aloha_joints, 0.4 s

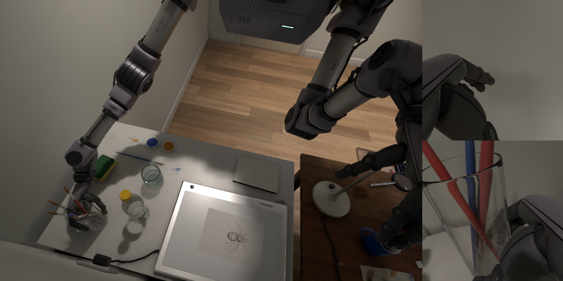R joints 31 25 32 84 -33 -20, 610 -428 34, 35 61 -71, 87 -50 0, 55, tips 15 12 124, 24 82 126, 5 82 125, -11 40 65, -27 38 59. L joints 34 -9 130 2 -103 25, 552 192 501, 39 -43 -82, -91 -28 -30, 96, tips 15 12 123, 26 -105 124, 5 -106 125, -16 -106 122, -40 -102 103. Torso joints 765. Base. Camera 716 -35 821, -56 -8 -83, -22 97 6
[0.597, -0.153, 2.266, 0.040, -1.800, 0.444, 1.00, 0.015, 0.012, 0.123, 0.026, -0.105, 0.124, 0.005, -0.106, 0.125, -0.016, -0.106, 0.122, -0.040, -0.102, 0.103, 0.541, 0.434, 0.567, 1.464, -0.584, -0.343, 0.57, 0.015, 0.012, 0.124, 0.024, 0.082, 0.126, 0.005, 0.082, 0.125, -0.011, 0.040, 0.065, -0.027, 0.038, 0.059, 0.765, 0.000, 0.000, 0.000]

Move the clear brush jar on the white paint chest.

[0.597, -0.153, 2.266, 0.040, -1.800, 0.444, 1.00, 0.015, 0.012, 0.123, 0.026, -0.105, 0.124, 0.005, -0.106, 0.125, -0.016, -0.106, 0.122, -0.040, -0.102, 0.103, 0.541, 0.434, 0.567, 1.464, -0.584, -0.342, 0.39, 0.019, 0.059, 0.109, 0.022, 0.055, 0.120, 0.005, 0.056, 0.118, -0.011, 0.040, 0.060, -0.027, 0.038, 0.055, 0.765, 0.000, 0.000, 0.000]
